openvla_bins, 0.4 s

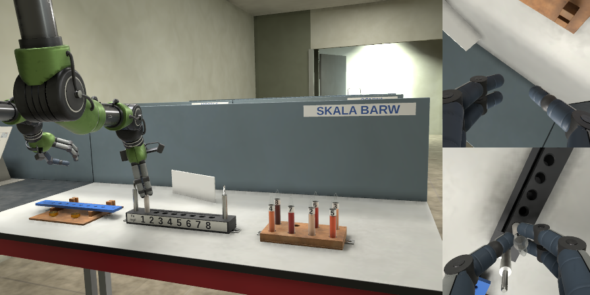R -224 129 1177, 23 97 7, 15 4 -99, 4, tips 0 -10 145, 12 10 146, -12 13 147. L -534 42 1395, 59 51 63, -79 52 33, 30, tips 0 24 145, 12 -23 147, -12 -23 147. Base. Camera 363, -4 -99 -12

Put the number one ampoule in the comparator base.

129 134 129 128 128 128 0 128 128 128 128 128 128 128 128 127 128 128 128 128 128 128 62 128 128 128 128 128 128 128 128 128 128 128 128
